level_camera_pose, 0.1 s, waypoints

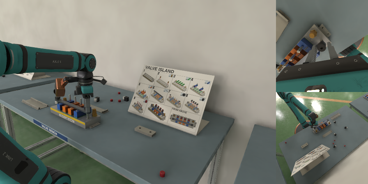R -235 377 879, 0 100 1, 40 0 -92, 35. Camera 469, 1 31 95, 100 -4 0
R441594470500600501540500408035

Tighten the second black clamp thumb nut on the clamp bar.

R441594470500600500579500439014
